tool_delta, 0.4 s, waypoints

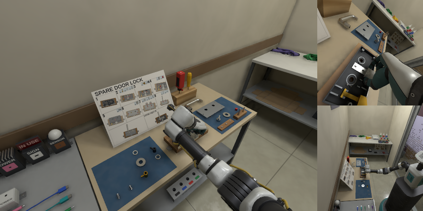R 163 610 539, 0 100 1, 81 0 58, 19, tips 15 24 124, 15 70 125, 6 45 62, -10 43 56, -22 42 50. Base. Camera 1452, -2 61 79, 100 3 0

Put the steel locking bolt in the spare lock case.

R501499497500500500506t500495500i500501500m500500500r500500500l500500500
